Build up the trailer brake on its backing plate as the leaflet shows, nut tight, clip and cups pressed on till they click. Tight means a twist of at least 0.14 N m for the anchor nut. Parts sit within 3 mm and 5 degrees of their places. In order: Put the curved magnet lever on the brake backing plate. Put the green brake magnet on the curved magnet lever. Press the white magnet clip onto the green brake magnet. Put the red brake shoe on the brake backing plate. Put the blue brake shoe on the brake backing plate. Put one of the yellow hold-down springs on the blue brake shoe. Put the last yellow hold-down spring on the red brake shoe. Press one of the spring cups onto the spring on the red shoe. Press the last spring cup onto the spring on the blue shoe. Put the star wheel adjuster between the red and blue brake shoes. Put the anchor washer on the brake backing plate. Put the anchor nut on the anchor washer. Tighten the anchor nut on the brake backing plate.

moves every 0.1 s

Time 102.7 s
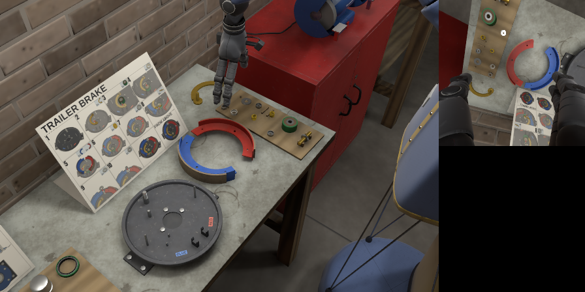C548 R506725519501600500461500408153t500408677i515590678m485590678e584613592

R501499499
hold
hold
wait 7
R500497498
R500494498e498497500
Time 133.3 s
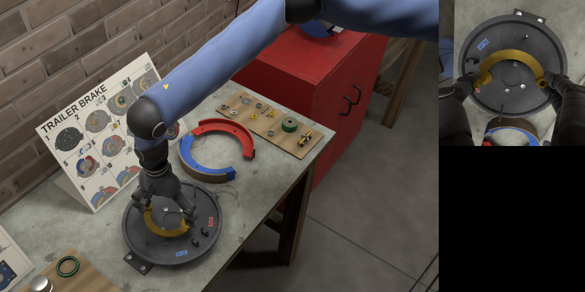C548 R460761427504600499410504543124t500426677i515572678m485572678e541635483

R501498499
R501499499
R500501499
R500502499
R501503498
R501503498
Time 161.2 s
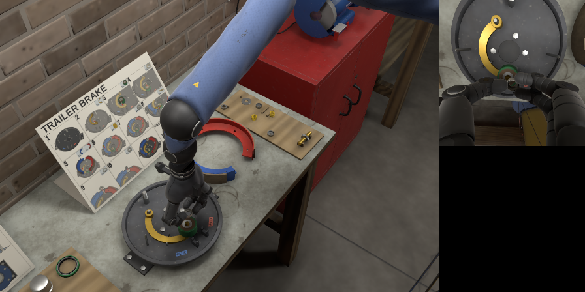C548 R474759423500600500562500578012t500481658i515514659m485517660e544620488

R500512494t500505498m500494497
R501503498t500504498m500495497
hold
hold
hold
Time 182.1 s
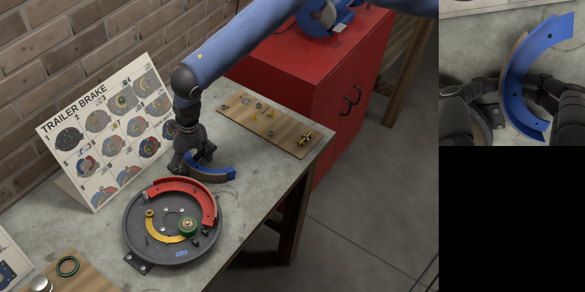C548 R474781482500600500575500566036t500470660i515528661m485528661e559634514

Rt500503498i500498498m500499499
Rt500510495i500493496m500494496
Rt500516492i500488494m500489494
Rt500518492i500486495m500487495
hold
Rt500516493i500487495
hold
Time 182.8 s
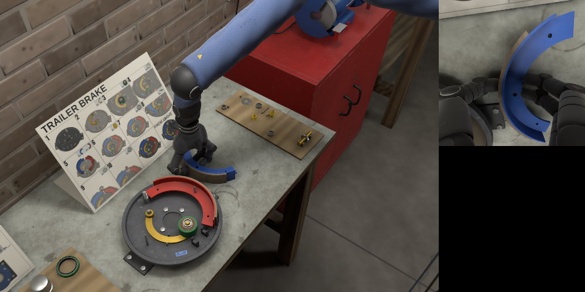C548 R474782482500600500575500566034t500471659i515527660m485527659e559634514

Rt500516492
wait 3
R501497499
R501496499
hold
hold
R501479498
R500461497
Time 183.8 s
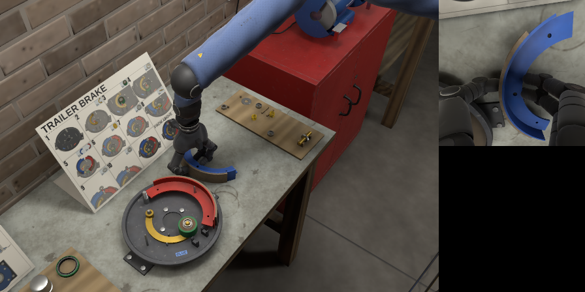C548 R474781482501600500575500566034t500471659i515527660m485527660e560632515

R495449489
R491444477
R484455461
R478471449
R475485442
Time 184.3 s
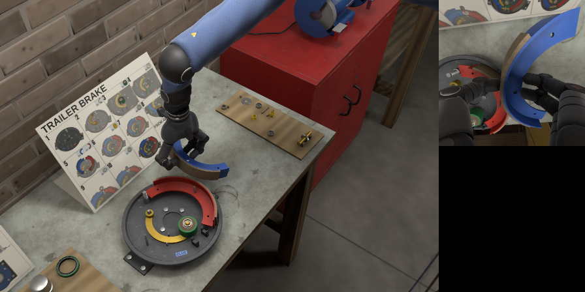C548 R467756466500600500575501566033t500471659i515527660m485527660e555620508

R474490441
R474493440e470504448
R475492441
R476492441
R477495443501499501500
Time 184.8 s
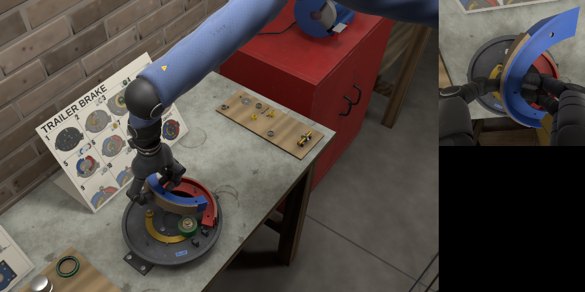C548 R452753434500600500575500566033t500471659i515527660m485527660e541622482

R477501444
R479508450
R487516467500500500500
R495520485
R500513497
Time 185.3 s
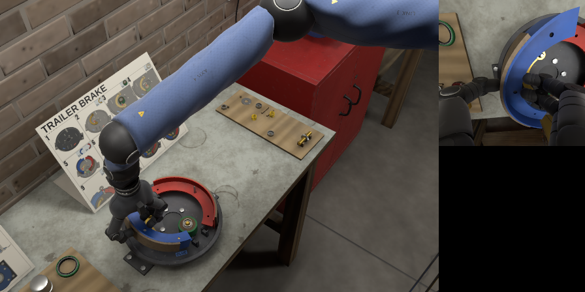C548 R443761413501600501574499567033t500471659i515527660m485527660e533630458

R501501500
hold
hold
hold
hold
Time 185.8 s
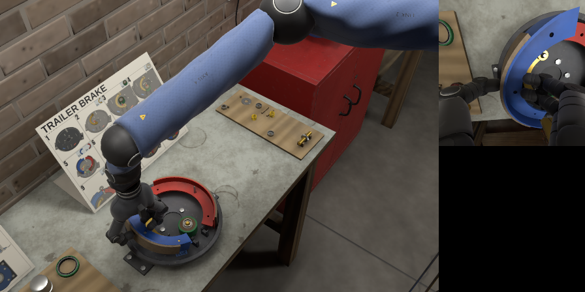C548 R443762413500600500574500567033t500471659i515527660m485527660e533631458

R501498499
R501498500
hold
R501497499
hold
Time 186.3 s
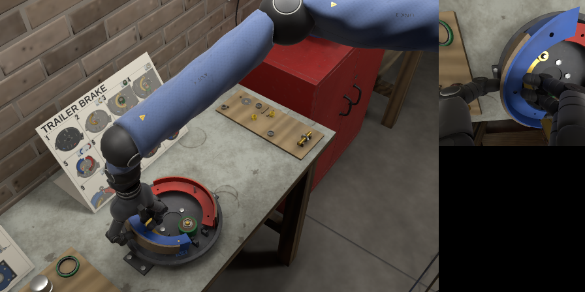C548 R443762413500600500574500567033t500471659i515527660m485527660e533631458

hold
R502496498497501492500
R502496498494502485500
R501494496494502486500e492520443
R501494496497501492500e497512459
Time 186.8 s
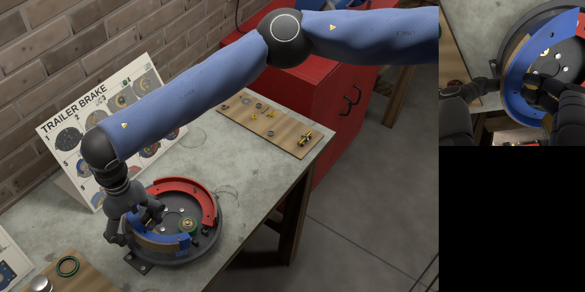C548 R443762412517598492575492566033t500471659i515527660m485527660e531636445

R501494498e499507478
Re500506486
hold
R503498500
R504500500
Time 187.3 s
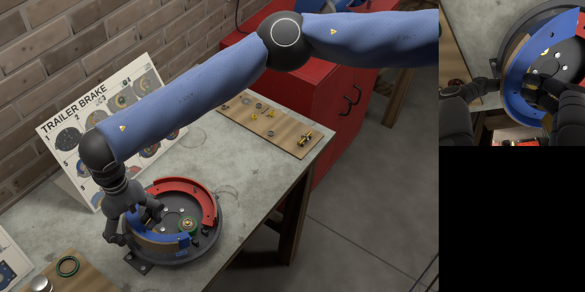C548 R443761412517598493575492566033t500471659i515527660m485527660e531636442

R503501501501501500500
R503502501
R503503500500500500500
R502503499
R502502499
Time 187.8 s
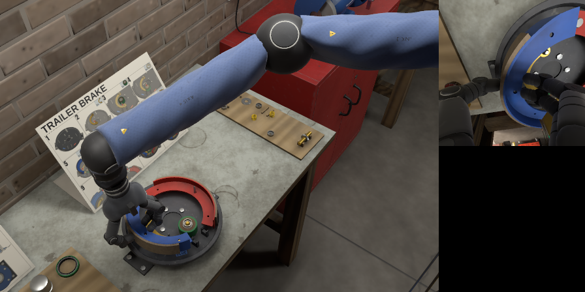C548 R443764412517598493575492565033t500471659i515527660m485527660e531638443

R503502499
R503503500
R502503500
R502503500
R503503499
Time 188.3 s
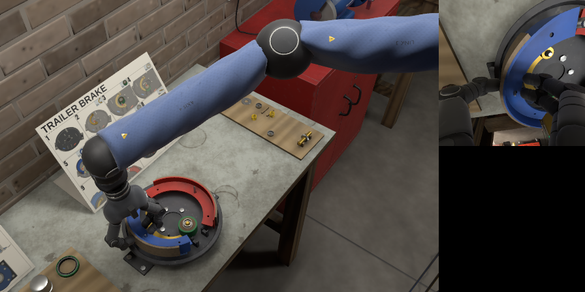C548 R443767412517598493576492565033t500471659i515527660m485527660e531640442

R503503499
R502502499
R502502499
R503501499
R503500500
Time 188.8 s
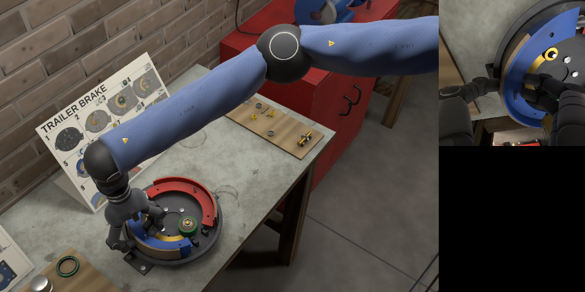C548 R443770412517598493575492565033t500471659i515527660m485527660e531642441

R502500500
R502500500
R503500499
R503501499
R503501499
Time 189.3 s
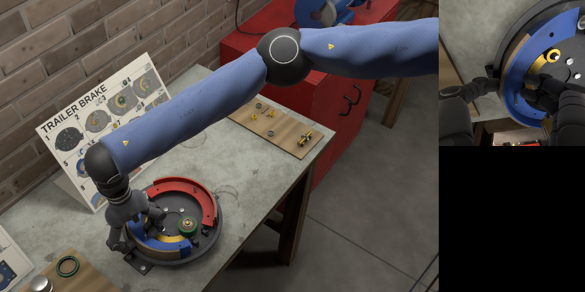C548 R443772412517598493575492565033t500471659i515527660m485527660e531644440

R503500499
R502496499
hold
hold
R503497500
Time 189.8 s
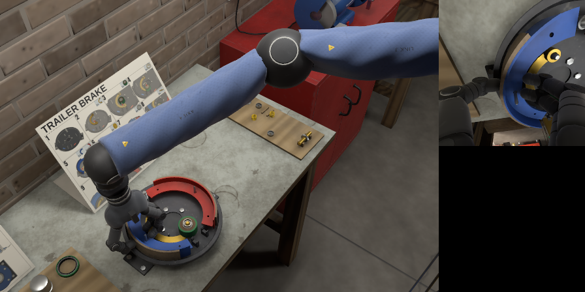C548 R443772412517598493575492565033t500471659i515527660m485527660e531644439

hold
hold
R503499499t500511495i500490496m500491497
Rt500503499i500497499m500497499
R503498499t500499500i500501500m500501500
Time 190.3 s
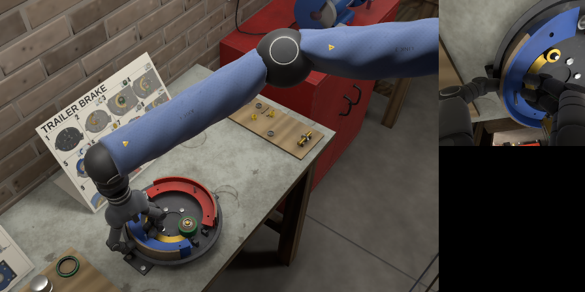C548 R443772412517598493575492565035t500470659i515528661m485527660e531644439

Rt500498500i500502500m500502500
R503498499t500497500i500503500m500504500
Rt500496500i500504500m500505500
Rt500494500i500506501m500507501
Rt500496500i500505500m500505501
Ri500503500
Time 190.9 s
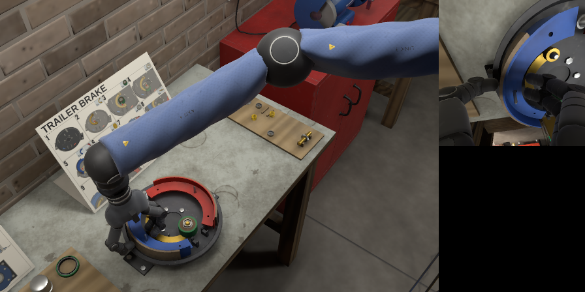C548 R443771412517598493575492565048t500464659i515534661m485534661e531644439

hold
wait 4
R502495499
R502485499
R503475500
R503470500
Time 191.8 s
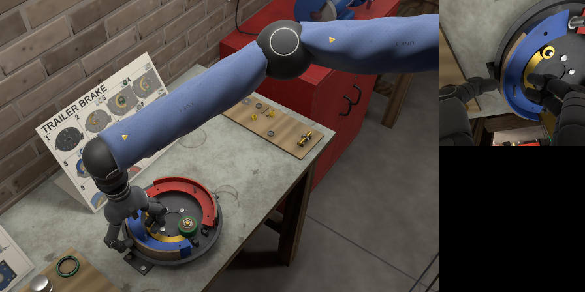C548 R443766412517598493575492565049t500463659i515535661m485535661e531639442

R502474500
R502485499
hold
hold
hold
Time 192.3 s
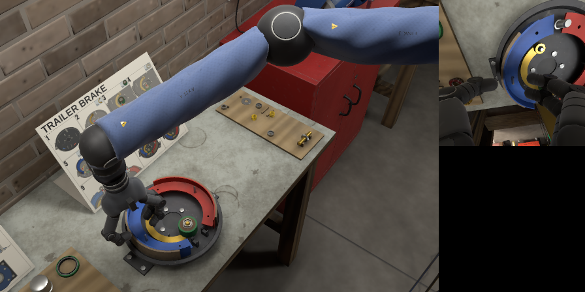C548 R444759412517598493575492565049t500463659i515535661m485535661e531634444

hold
hold
R503498499
R503498499
hold
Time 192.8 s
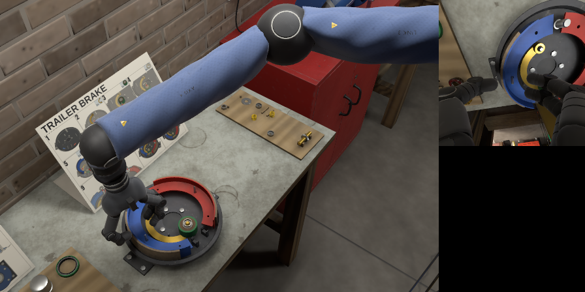C548 R444759412517598493575492565049t500463659i515535661m485535661e531634445

R502499499
hold
Rt500501499i500499499m500499499
R506493504500501500500t500509499i500491499m500491499
R511484513500502501500t500512499i500488499m500488499
R518484527500505501500t500510500i500488500m500489500
R526492538500508501500t500504500i500495500m500495500e514488555
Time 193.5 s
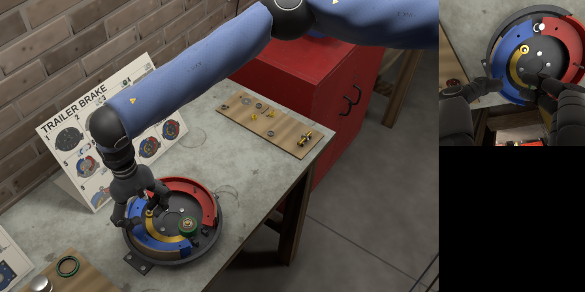C548 R449754421515599492579492561027t500474658i515524660m485524660e533628458

R531500545500510501500t500501500i500497500m500497500e518493562
R532502547500513501500t500501500e521499561
R534504548501515501500t500502500
R533503548501516501500t500500499i500498499m500498499
R535506549501518501500t500501500i500499500m500499500
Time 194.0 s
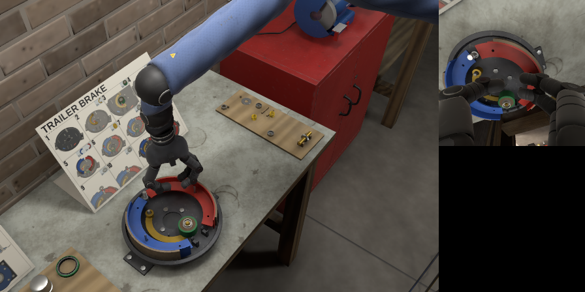C548 R467757448510599491593494537024t500476658i515522660m485521660e547625495

R534504550501519501500t500502499i500498499m500498499
R535504551502519501500t500505498i500497499m500496499
R534504549502519501500t500501500i500500501m500501500e536504546
R534504550502521501500i500501501
R534504549502521500500
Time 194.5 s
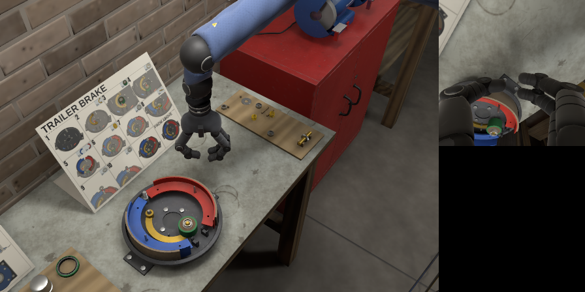C548 R484760474504600492600497503020t500478658i515520660m485521659e570628526

R533503549502520500500t500499501m500501501
R534505549503519500500
R534505549503519500500
R534504549503518500500e537503528
R534504551503518500500e537501526
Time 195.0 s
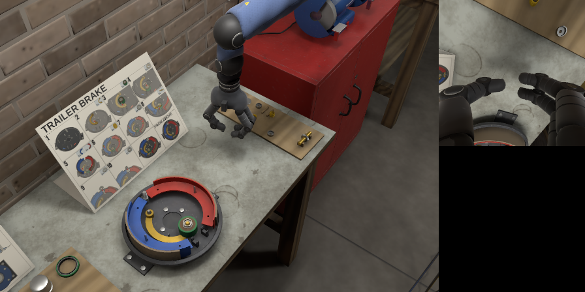C548 R505763505500600496593499462022t500477659i515521660m485522660e593630545

R533504549502516500500e538503523
R533505549502515500500e536504522
R532507548502513499500e535505518
R529508542502510499500e529506515
R521509530501507500500e519507510
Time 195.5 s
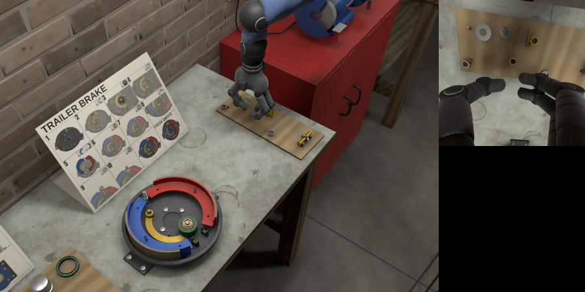C548 R521768531500600499581500441022t500477659i515521660m485522660e614631556

R512509518501504500500
R506506507
hold
hold
hold
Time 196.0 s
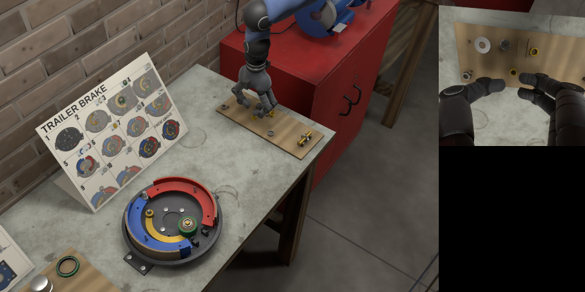C548 R523770535500600500579500439022t500477659i515521660m485522660e617632558

hold
hold
R500499498
R499499497
hold
hold
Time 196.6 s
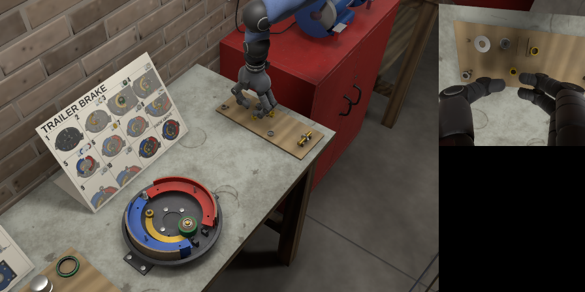C548 R523770534500600500579500439022t500477659i515521660m485522660e616632557

hold
R503505502500501500500
R504512505
R504517504
R503519502
R502516500501500500500
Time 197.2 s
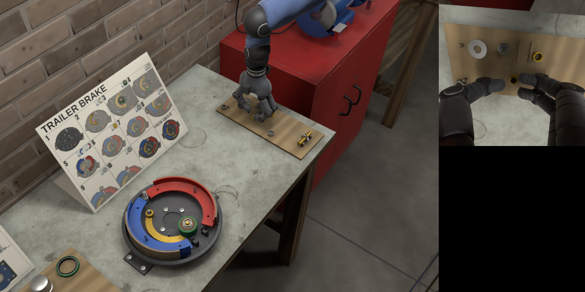C548 R524778536500600500579499438022t500477659i515521660m485522660e616636557

R501512500
R501506499
hold
hold
hold
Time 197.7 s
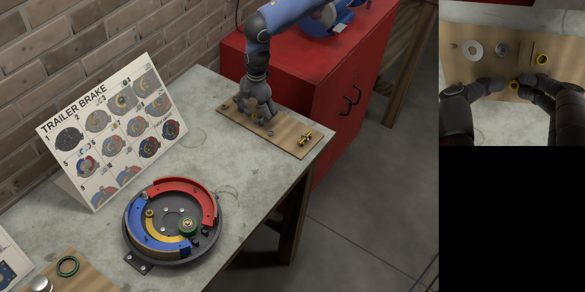C548 R525782536500600500579500438022t500477659i515521660m485522660e615638557

Rt500505500i500496500m500496500
Ri500495500m500495500
Rt500505500i500495500m500495500
Rt500503500i500495500m500495500
Rt500503500i500495500m500495500
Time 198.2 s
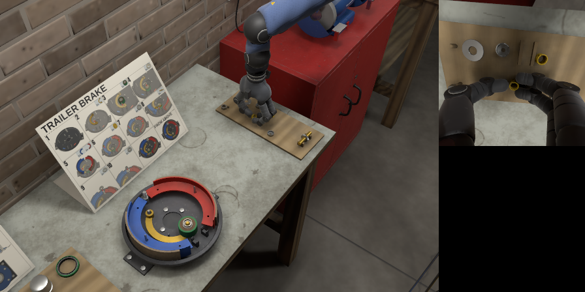C548 R525782536500600500579500438010t500483659i515515660m485516660e615638557

Rt500503500i500495500m500495500
Rt500504500i500495500m500495500
Rt500500499i500499499m500499499
Rt500501498i500499498m500499498
Rt500503497i500498498m500497498
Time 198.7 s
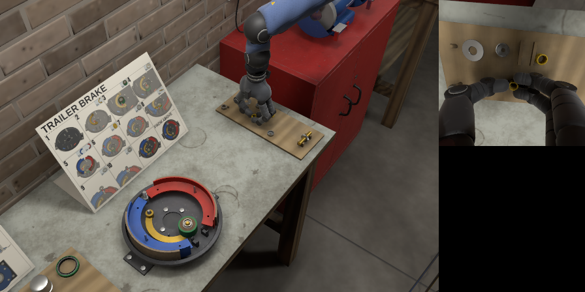C548 R525782536500600500579500438006t500484658i515512660m485513660e615638557

hold
Ri500497499
Rt500503499
hold
hold
R498482494m500497498
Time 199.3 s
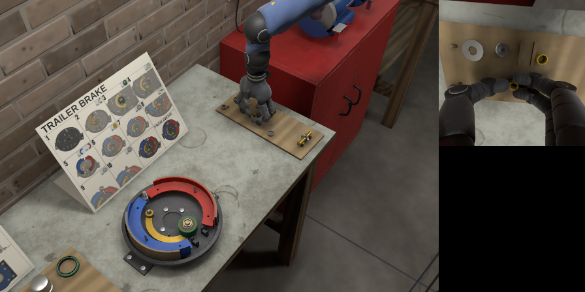C548 R525782536500600500579500438005t500485658i515511659m485512660e615638557

R493467487500499500500e497486499
R483468470500496500500e481485492
R473476453500493500500
R467484444500491499500
R467490444500490499500
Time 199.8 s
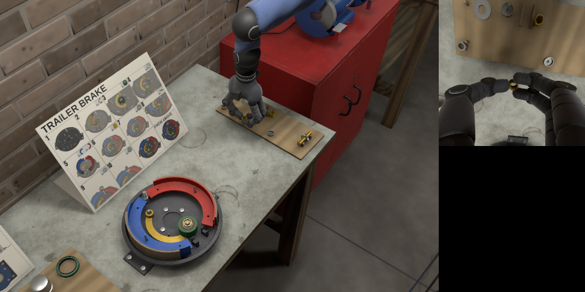C548 R513768518500600500584500446005t500485658i515511659m485512660e604632551

R466491444500489500500
R468490445500489500500
R468489444500488500500
R468490444500487500500
R467491443499488501500
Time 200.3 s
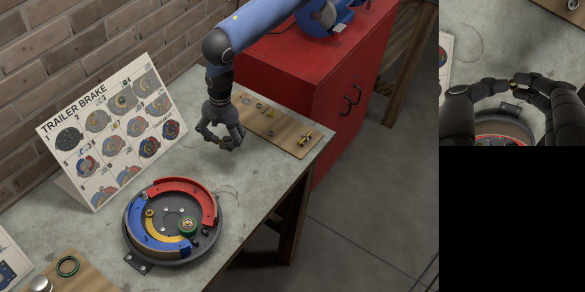C548 R495764488501600500594500466005t500485658i515511659m485512660e580632535

R467491444500489501500
R468491445500490500500
R468491445500491500500e458489455
R467490444500493501500
R467489445500495501500
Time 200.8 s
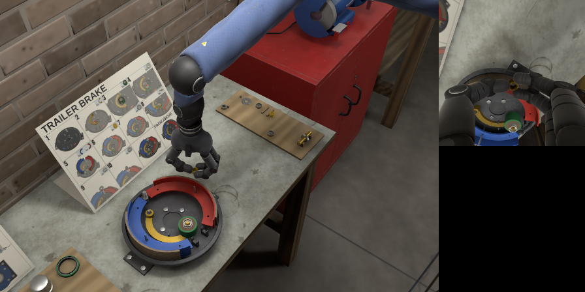C548 R475760457500600500599500484005t500485658i515511659m485512660e558629512

R469491445
R468491445
R467491445
R467492444e471502441
R469495446
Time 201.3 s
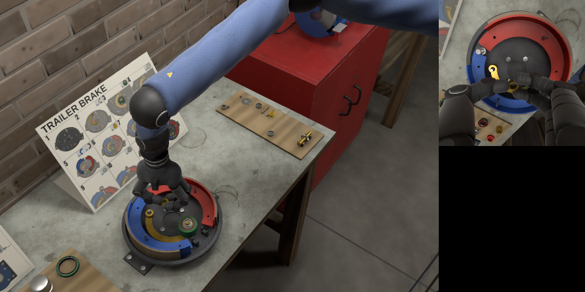C548 R457756427501600499599499486005t500485658i515511659m485512660e541630483

R471498449
R480508464
R489514480
R497511493
R500502498
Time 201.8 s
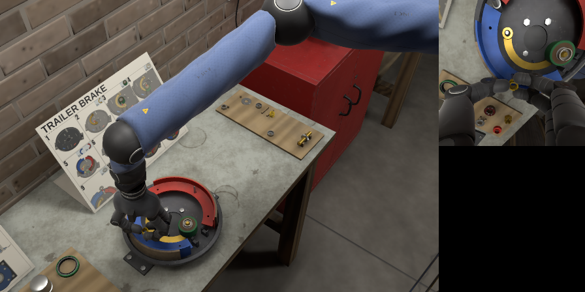C548 R447760410500600500599500486005t500485658i515511659m485512660e535635463

hold
hold
hold
hold
hold
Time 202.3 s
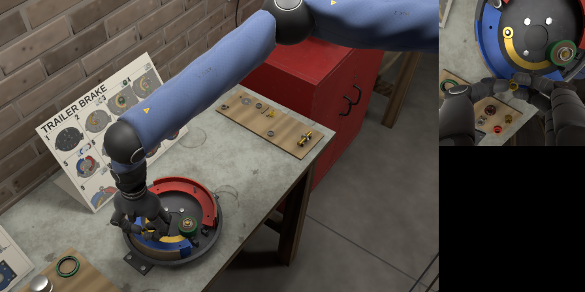C548 R447760410500600499599500486005t500485658i515511659m485512660e534635463

R501500500
hold
hold
hold
hold
R500500498
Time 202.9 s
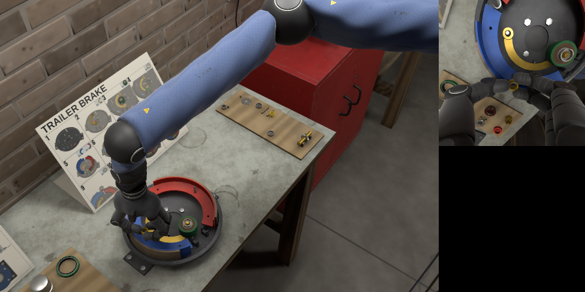C548 R447760410500600499599500486005t500485658i515511659m485512660e535635464

R500503498
R500504499
R501504499
R501504499
R501504499
